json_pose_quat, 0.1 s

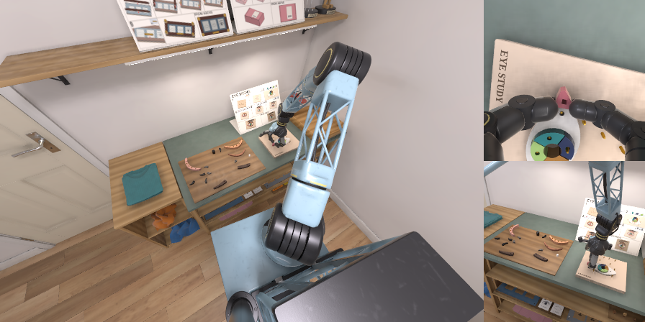R 659 -322 43, 0 11 -99, 96 29 3, 11, tips 0 -19 158, 30 113 166, 0 15 160, -30 113 166. Camera 9 177 905, 55 -21 -81, -36 -93 0
{"arm": {"position": [0.659, -0.322, 0.043], "rotation": [0.031, -0.595, -0.802, -0.043], "gripper": 0.011, "thumb": [0.000, -0.019, 0.158], "index": [0.030, 0.113, 0.166], "middle": [0.000, 0.015, 0.160], "ring": [-0.030, 0.113, 0.166]}}

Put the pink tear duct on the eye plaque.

{"arm": {"position": [0.659, -0.322, 0.039], "rotation": [0.030, -0.595, -0.802, -0.043], "gripper": 0.000, "thumb": [0.000, -0.012, 0.154], "index": [0.030, 0.112, 0.166], "middle": [0.000, 0.006, 0.155], "ring": [-0.030, 0.112, 0.167]}}
